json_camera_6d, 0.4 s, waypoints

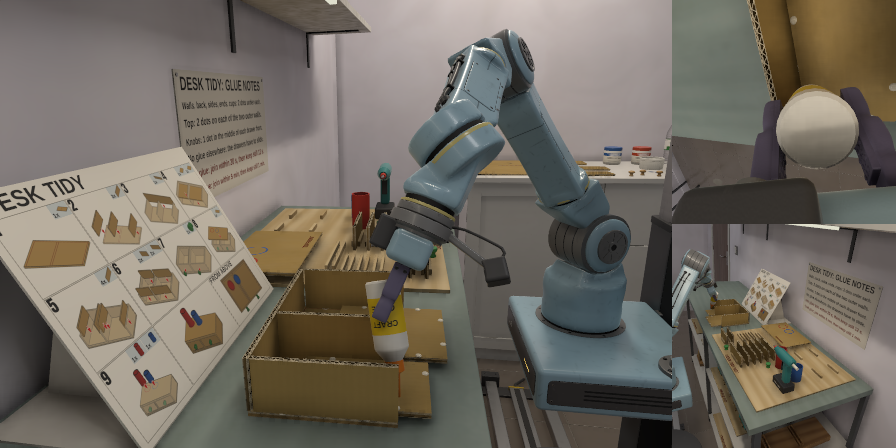R 51 92 513, -41 91 -2, 15 9 98, 37. Base. Camera 1205, -3 -96 -26
{"arm": {"position": [0.051, 0.092, 0.513], "rotation": [-0.900, -0.399, 0.176, 0.152, 0.090, 0.984], "gripper": 0.037}, "base": [0.000, 0.000, 0.000]}

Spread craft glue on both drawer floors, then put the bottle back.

{"arm": {"position": [0.077, 0.089, 0.508], "rotation": [-0.909, -0.401, 0.112, 0.152, -0.068, 0.986], "gripper": 0.033}, "base": [0.000, 0.000, 0.000]}
